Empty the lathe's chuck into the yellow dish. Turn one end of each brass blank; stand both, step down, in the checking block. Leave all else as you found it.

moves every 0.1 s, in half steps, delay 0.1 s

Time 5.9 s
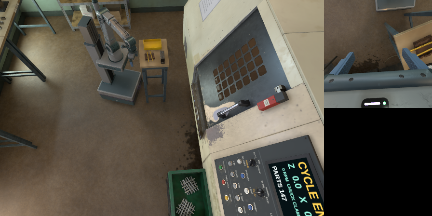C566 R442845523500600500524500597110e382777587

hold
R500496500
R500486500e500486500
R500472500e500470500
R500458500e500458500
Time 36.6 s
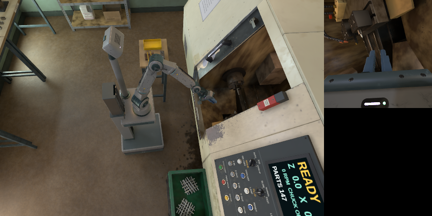C566 R616835419577561482441579516040e497753443

R595486585498468498540
R597486583498468498540
R600494580498470498521
R601504572498474498500
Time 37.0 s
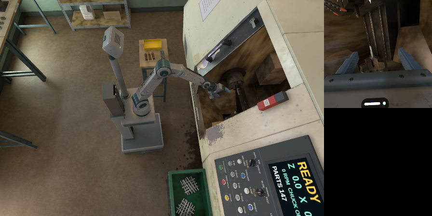C566 R636832437580559499441580502101e510758434

R597522559498482498500
R592534546498488498500
R572538528
R549530512500498500500
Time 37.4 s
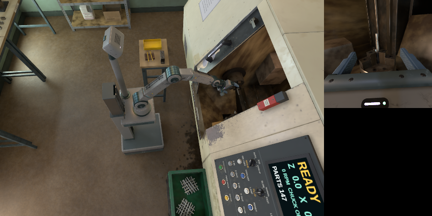C566 R654838447581559506441581496101e526770432

R524514504
R508504501
hold
hold
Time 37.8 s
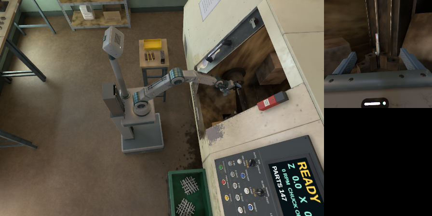C566 R657840447581559506441581496101e529773432

hold
hold
R514510498500500500460
R531520499500500500460
R538528500500500500460
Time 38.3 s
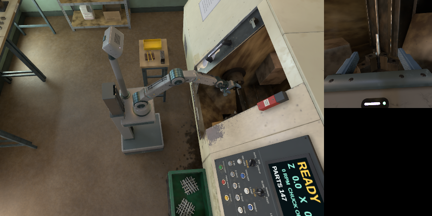C566 R659841447581559506441581496075e530774432

R535524500500500500467
R528520501
R524518502
R514512500
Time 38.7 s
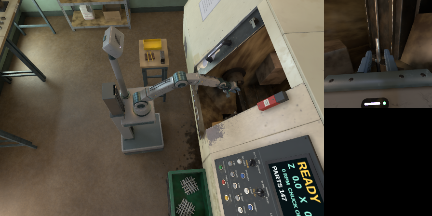C566 R667847448581559506441581496028e538783432

hold
hold
R500500500498498500472
hold
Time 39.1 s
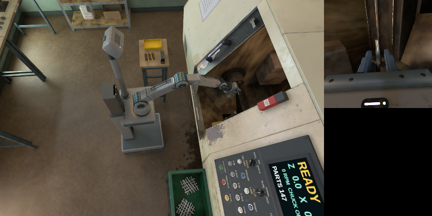C566 R667847448581559506441581495011e538783431

R500500500500500500500
hold
hold
R499500494
R500500490
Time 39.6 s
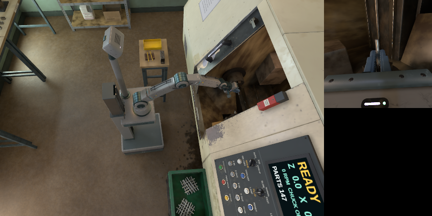C566 R667847448581559506442581496009e538783431

R500500490
hold
hold
hold
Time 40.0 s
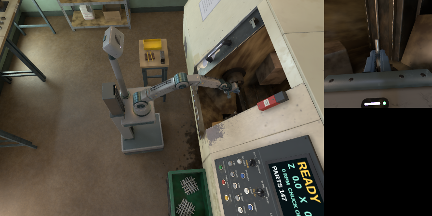C566 R668847446581559506442581496009e538783430

R501498484
R501496468
R503494448
R502496438
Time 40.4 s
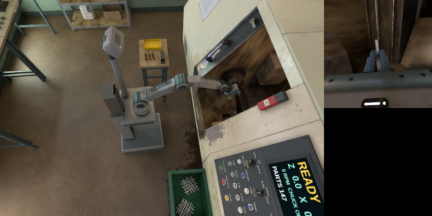C566 R668847440581559506441581495009e538783426

R504498430e502500452
R502498427
R486488437
R464474447
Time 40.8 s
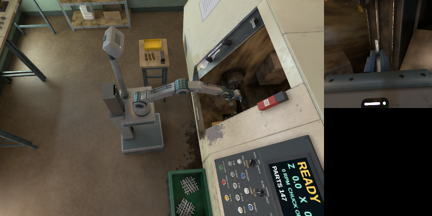C566 R668846426581559506441581495009e538782415

R433458466500500502500
R406458480497498504500
R384476492493496507500
R374498499490496510500
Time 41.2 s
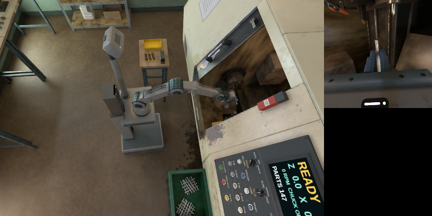C566 R650839421580560506440580492009e524767412

R373522507485494514500
R376536513485492516500
R376544513483492515500
R376544513483492515500
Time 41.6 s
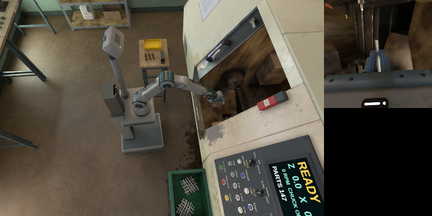C566 R624845423573568503434572480009e509755418

R376542515483492515500
R376542515483492515500
R379540520483490515500
R384538529485488516500
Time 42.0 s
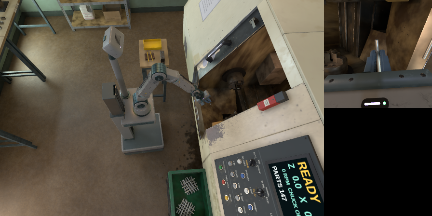C566 R598854426566575499429562467009e495749428

R388534540485484518500
R392530551484482520500
R398524566484478520500
R401518579484476522500
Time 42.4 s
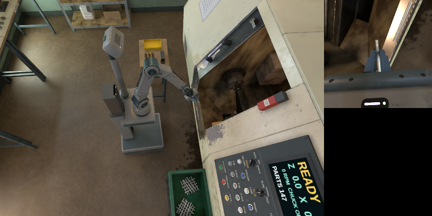C566 R576860436556583498427548452009e484746434

R409512592484472524500
R417506604486468524500
R430500612488466524500
R439494620490464525500
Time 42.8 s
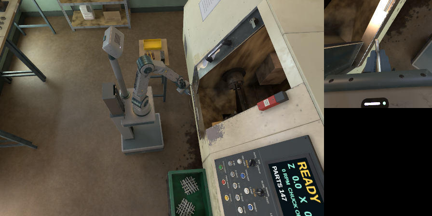C566 R558862456543590499434531432009e476745434

R445492622492464523500
R446490625494464523500
R447490623494466521500
R447490623495468517500
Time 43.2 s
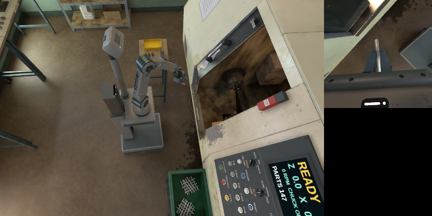C566 R547860480528596502449517415009e477746439

R445492622495472515500
R445492622496474513500
R445494621498474512500e505516554
R445494619500476510500
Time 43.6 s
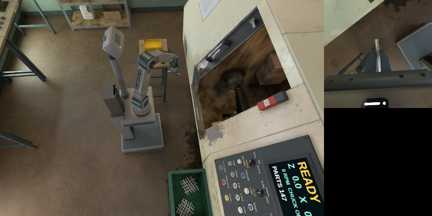C566 R536858502518598503463510407009e479748446

R446492617501478508500
R446494617501480508500
R443496618503480507500
R443496618506482503500
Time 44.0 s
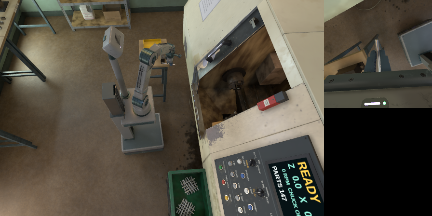C566 R524857526512599505478508403009e480752457

R442496616506484501500
R442496616506486501500e490534561
R444496616506486501500e487538565
R441496618506486499500
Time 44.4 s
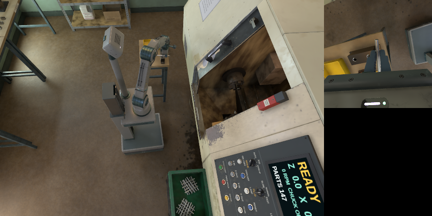C566 R511856554509599510490511401009e478761473

R442496616508486499500
R442498616508486499500
R442496616508486501500
R441496618506486501500
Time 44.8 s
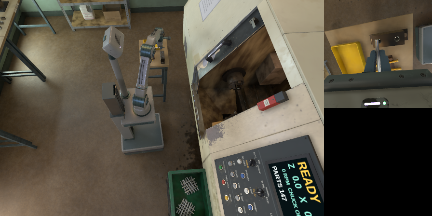C566 R498855578508598516500516401009e476771486

R442496614506486499500
R443498608506486499500
R453496587506490499500
R467496565506492501500
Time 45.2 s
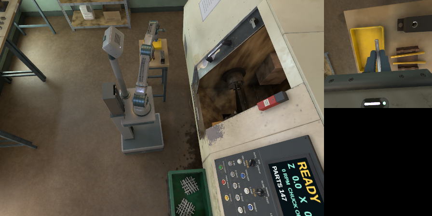C566 R487855599506598519509519402009e473789501

R481496537
R494498513502498500500
R500498502
hold
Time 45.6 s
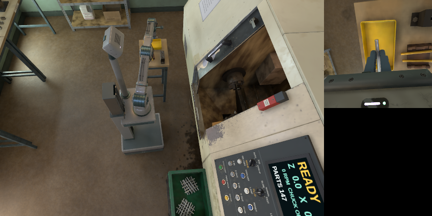C566 R485855604506598521511520403009e472795504

hold
R502516500
R502540500
R503568505
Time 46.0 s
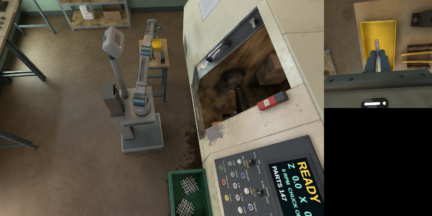C566 R485858604506598521510521403009e472796505

R503584505
R503588505e498530514
R503580505
R501562504
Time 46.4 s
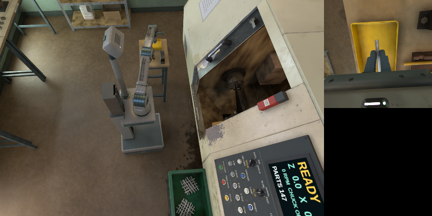C566 R486876606506598521510520403009e472802507

R502544500
R502530498
R500526500
R500518500
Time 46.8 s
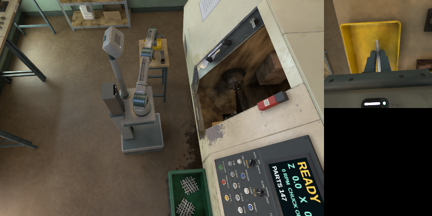C566 R486884606506598521510521403009e473805509

hold
hold
R500498500
R500500500500500500512
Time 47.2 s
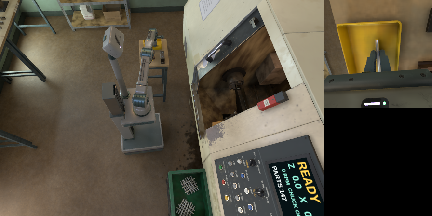C566 R486885606505598521510521403009e473806509

hold
hold
R500498500
hold
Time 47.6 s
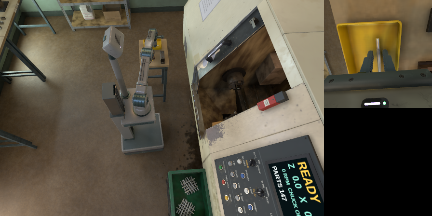C566 R486885606505598521510520403021e473806509

R500482500
R500460498
R498436498500502500500
R497424493500506502500
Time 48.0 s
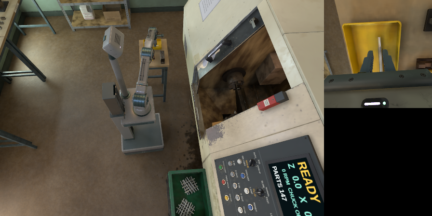C566 R486880606505598521510521403021e473804508

R494430487497516504500
R490450478495528505525
R483476467492544509500
R479494456490556512500
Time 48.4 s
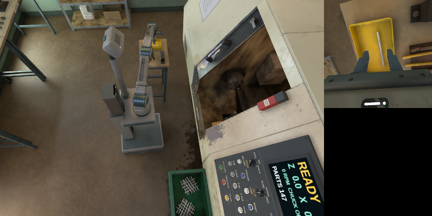C566 R484867602505598517490517402046e471796505

R477500445489566514500
R472500436489572514500
R471500430490576512500e470446471
R472498426492576511500e465444466
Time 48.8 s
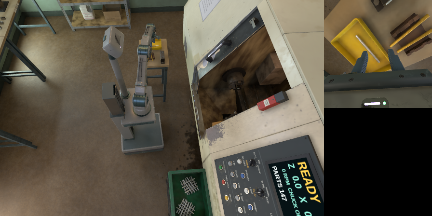C566 R478867589502600507443507418046e467787500

R472502424493576507500e466444462
R473506422493576505500
R474508429495570503500
R476510437495560503500
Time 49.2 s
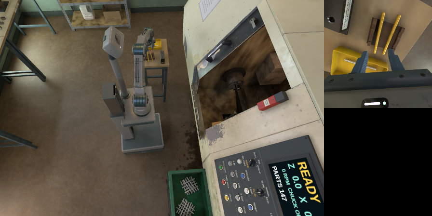C566 R473868575500600502411501454046e461778494

R482510450498546502500
R488508465498534500500
R491504480498520500500
R497502491
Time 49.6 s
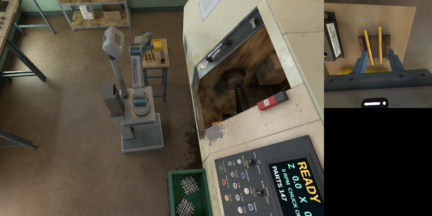C566 R469870566500600500401500483046e457772488

hold
hold
R500514488500500500473
R500530474
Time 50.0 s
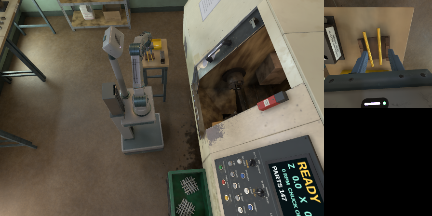C566 R469871565500600500401500484045e456771488

R500540462
R501542460
R501540468
R501536480500502500500
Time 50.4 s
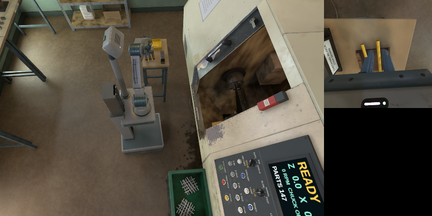C566 R469880557500600500401500484019e457770487

R499532492
R500532498e494514513
R500530500
R500528498
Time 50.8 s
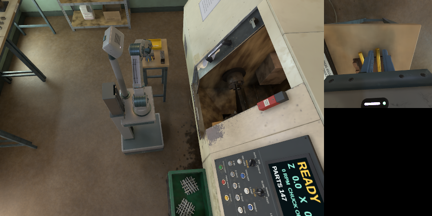C566 R469887556500600500401500485019e456773489

R500516498
R500506500
R500506500500500500481
hold
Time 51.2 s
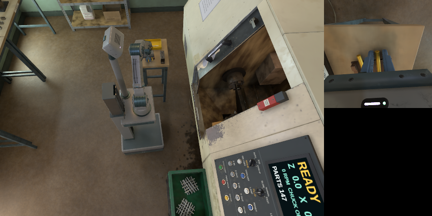C566 R469888556499600500401499485009e456773490

hold
hold
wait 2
R504480501
R504454499
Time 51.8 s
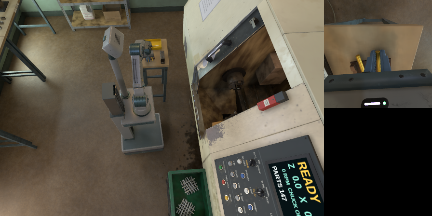C566 R469888556499600500401499485009e456773490

R505426493
R514418480
R534434455498498500500
R554458430494498497500
